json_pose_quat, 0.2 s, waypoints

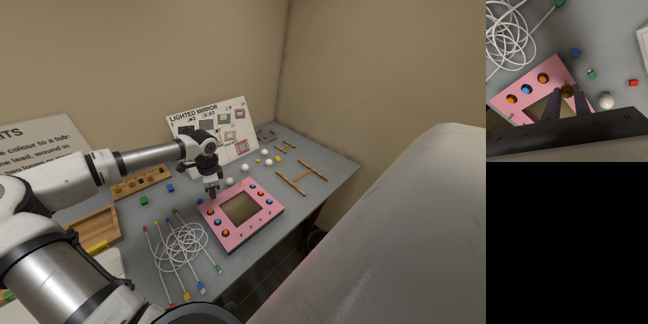R 622 -208 83, 1 0 -100, 94 -34 1, 23. Base. Head -38 40. Camera 237 -52 574, 60 -47 -65, -62 -79 0
{"arm": {"position": [0.622, -0.208, 0.083], "rotation": [0.003, 0.818, 0.575, 0.003], "gripper": 0.023}, "base": [0.000, 0.000, 0.000], "head": [-0.665, 0.706]}

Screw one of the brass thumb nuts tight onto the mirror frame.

{"arm": {"position": [0.621, -0.209, 0.078], "rotation": [0.001, 0.817, 0.576, 0.001], "gripper": 0.013}}
